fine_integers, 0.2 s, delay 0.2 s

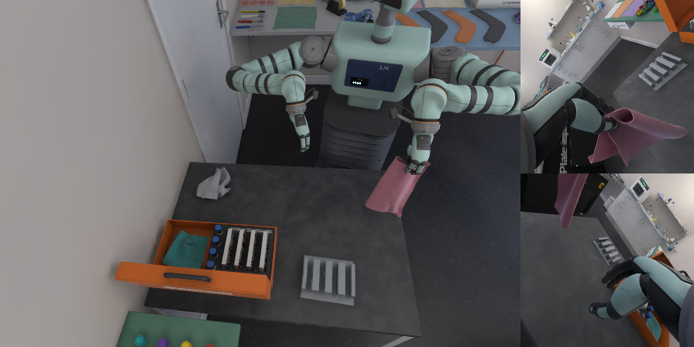R 425 -181 221, 0 0 -100, 88 47 0, 36, tips 13 15 104, 18 64 105, 4 64 105. L 521 147 307, 0 0 -100, -98 -22 0, 0, tips 12 -33 105, 19 -42 105, 3 -40 106. Base. Camera 1116 -37 1010, -54 -25 -80, -32 94 -8
42485,-18063,22128,16217,26877,9,3616,1266,1512,10439,1781,6371,10510,366,6405,10499,52116,14655,30682,24526,-19620,23,0,1222,-3294,10518,1898,-4172,10541,321,-4010,10613,0,0,0

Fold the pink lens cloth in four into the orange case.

42487,-18046,22131,16214,26875,6,3580,1280,1496,10440,1776,6357,10519,365,6453,10510,52025,14944,30773,24888,-19163,11,0,1494,-5636,9524,1559,-2601,9794,423,-3193,10151,9,16,3
